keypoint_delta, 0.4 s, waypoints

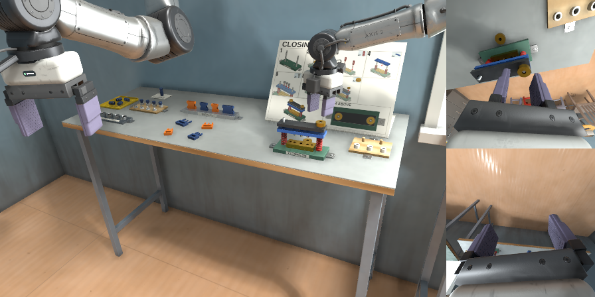R -265 185 470, 0 100 0, -99 0 16, 94. L 244 360 882, -3 100 -2, 58 0 -81, 39. Base. Camera 1304, -4 47 88, 100 8 0

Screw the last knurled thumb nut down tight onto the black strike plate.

R500500500 L499531568502497478463497478 B500500500
